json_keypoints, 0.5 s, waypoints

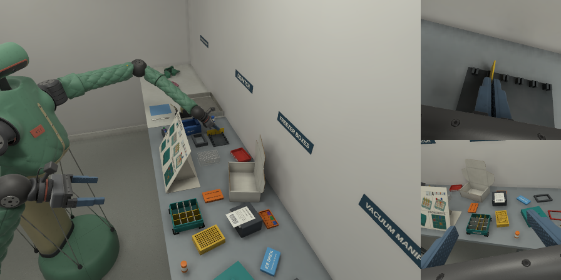R 667 -469 456, 77 47 -43, 57 -81 13, 110. L 999 521 53, 64 24 -73, 35 -94 0, 3. Base. Camera 1062 -986 1042, -6 81 -59, 100 7 0
{"right": {"points": [574.4, -525.6, 507.9, 629.2, -416.3, 447.3, 703.8, -521.4, 464.7]}, "left": {"points": [923.1, 491.9, 140.9, 1003.4, 510.5, 53.0, 995.5, 531.6, 53.1]}, "base": [0.0, 0.0, 0.000]}

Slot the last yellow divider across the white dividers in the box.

{"right": {"points": [573.9, -525.3, 508.1, 628.9, -416.0, 447.6, 703.4, -521.1, 465.1]}, "left": {"points": [922.4, 494.2, 159.4, 1002.4, 512.5, 71.4, 995.5, 531.3, 71.3]}, "base": [-0.2, 0.6, 0.000]}
